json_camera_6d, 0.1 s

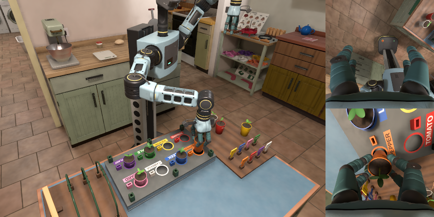R 171 148 928, -1 83 56, -23 -55 80, 29, tips 19 -23 131, 19 23 131, -19 24 131, -19 -23 131. L 407 -471 1201, -1 82 57, -46 50 -73, 112, tips 19 66 131, 19 -66 131, -19 -66 131, -19 66 131. Base. Camera 753, 1 -82 -57
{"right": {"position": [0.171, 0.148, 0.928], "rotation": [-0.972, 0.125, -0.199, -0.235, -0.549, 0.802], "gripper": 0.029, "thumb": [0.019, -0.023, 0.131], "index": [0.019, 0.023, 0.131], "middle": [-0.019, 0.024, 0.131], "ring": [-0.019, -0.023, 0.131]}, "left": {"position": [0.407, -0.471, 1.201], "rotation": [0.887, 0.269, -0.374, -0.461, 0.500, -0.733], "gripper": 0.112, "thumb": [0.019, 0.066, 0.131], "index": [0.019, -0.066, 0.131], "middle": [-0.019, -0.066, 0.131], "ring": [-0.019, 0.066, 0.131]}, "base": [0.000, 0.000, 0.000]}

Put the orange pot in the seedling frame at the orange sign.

{"right": {"position": [0.171, 0.151, 0.930], "rotation": [-0.972, 0.125, -0.199, -0.235, -0.549, 0.802], "gripper": 0.015, "thumb": [0.019, -0.014, 0.128], "index": [0.019, 0.010, 0.127], "middle": [-0.019, 0.010, 0.127], "ring": [-0.019, -0.011, 0.128]}, "left": {"position": [0.407, -0.471, 1.201], "rotation": [0.888, 0.268, -0.375, -0.461, 0.499, -0.734], "gripper": 0.112, "thumb": [0.019, 0.066, 0.131], "index": [0.019, -0.066, 0.131], "middle": [-0.019, -0.066, 0.131], "ring": [-0.019, 0.066, 0.131]}, "base": [0.000, 0.000, 0.000]}
